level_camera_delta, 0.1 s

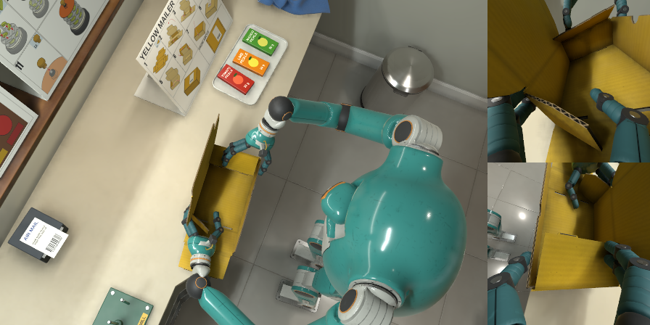R 127 1481 515, -39 79 -48, -92 -37 15, 109, tips 0 -64 145, 12 62 147, -12 63 146. L 10 1537 377, 5 20 98, 87 48 -15, 71, tips 0 42 145, 12 -50 146, -12 -42 146. Base. Camera 2390, 8 94 33, 100 -9 0

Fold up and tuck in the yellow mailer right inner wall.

R496505499505500494497t500503501i500501500m500498501 L498514500499499507499t500503500i500509500m500501500 B500500500
